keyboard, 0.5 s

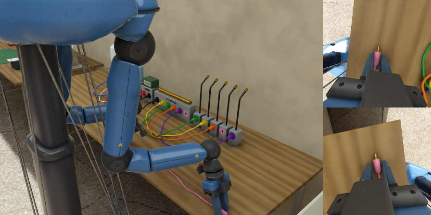R 217 805 860, 22 94 -27, -76 -1 -65, 28. L -172 805 1319, -23 94 26, 76 1 65, 19. Base. Camera 822, 0 43 90, 100 0 0

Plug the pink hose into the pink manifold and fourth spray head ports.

R> r1 x28 L> x19
